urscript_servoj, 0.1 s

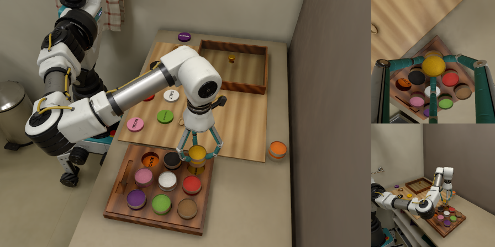R joints 124 70 -90 105 101 -106 107, 582 -435 97, 0 -1 -100, 34 -94 1, 47, tips 0 -29 198, 27 16 199, -26 15 199. Torso joints 168. Base. Camera 650 -950 870, -12 62 -78, 98 19 -1
servoj([2.1654, 1.2197, -1.5699, 1.8346, 1.7623, -1.8562, 1.8654])
rq_move(186)
set_thumb([0.000, -0.029, 0.198])
set_index([0.027, 0.016, 0.199])
set_middle([-0.026, 0.015, 0.199])
set_torso([0.168])
set_base([0.000, 0.000, 0.0000])

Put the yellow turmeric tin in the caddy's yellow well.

servoj([2.1522, 1.2334, -1.5751, 1.8259, 1.7404, -1.8478, 1.8694])
rq_move(208)
set_thumb([0.000, -0.012, 0.194])
set_index([0.003, 0.002, 0.191])
set_middle([-0.002, 0.001, 0.191])
set_base([0.000, 0.000, -0.0002])
